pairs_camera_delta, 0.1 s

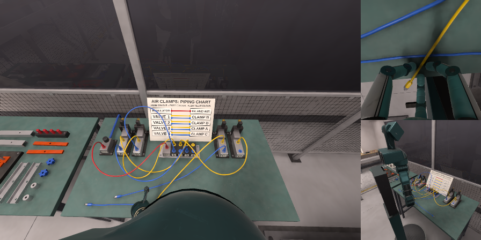R -161 461 724, 3 51 86, 81 49 -32, 24, tips 0 -21 152, 18 11 152, -16 9 151. Base. Head 13 51. Camera 868, 0 -63 -78

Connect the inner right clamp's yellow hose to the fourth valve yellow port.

position x=+1 y=+1 z=+2 rotation rx=+0.1 ry=+0.2 rz=-0.1 grip=-6 thumb thumb_x=+0 thumb_y=+5 thumb_z=+0 index index_x=-4 index_y=-2 index_z=+0 middle middle_x=+1 middle_y=-1 middle_z=+2 | base forward=+0 left=+0 turn_left=+0.0 | head pan=+0.1 tilt=+0.0
